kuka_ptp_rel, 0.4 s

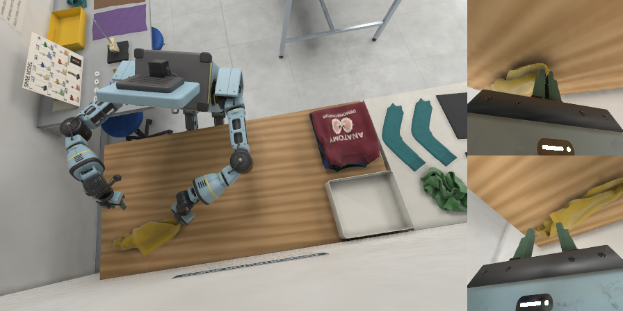R joints 129 33 -92 80 85 -84 46, 649 -205 192, 30 -1 -96, -2 100 -2, 44. L joints 112 22 -94 77 71 -56 29, 669 61 41, 42 -25 -87, 52 85 1, 4. Torso joints 392. Base. Camera 683 442 1270, -31 -13 -94, -15 99 -9

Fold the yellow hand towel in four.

L: PTP_REL {A1 0.07, A2 11.68, A3 -0.20, A4 14.69, A5 1.35, A6 -0.86, A7 -4.34}
L: GRIP(0.3)
